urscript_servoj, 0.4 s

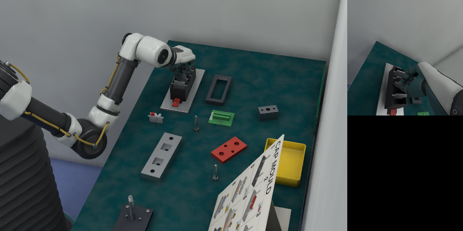R joints 36 14 109 20 -89 -2, 597 -270 82, 18 3 -98, 97 15 18, 0, tips 14 41 124, 23 55 125, 6 55 125, -10 43 56, -22 41 51. Torso joints 243. Base. Camera -381 -1310 1200, 50 55 -67, 71 -70 -4
servoj([0.6207, 0.2414, 1.8942, 0.3456, -1.5453, -0.0333])
rq_move(255)
set_thumb([0.014, 0.041, 0.124])
set_index([0.023, 0.055, 0.125])
set_middle([0.006, 0.055, 0.125])
set_ring([-0.010, 0.043, 0.056])
set_little([-0.022, 0.041, 0.051])
set_torso([0.243])
set_base([0.000, 0.000, 0.0000])

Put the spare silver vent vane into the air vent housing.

servoj([0.6506, 0.3983, 1.7957, 0.7692, -1.5095, -0.2932])
set_thumb([0.016, 0.053, 0.120])
set_index([0.022, 0.048, 0.123])
set_middle([0.005, 0.049, 0.123])
set_little([-0.021, 0.041, 0.051])
set_base([0.000, 0.000, 0.0002])
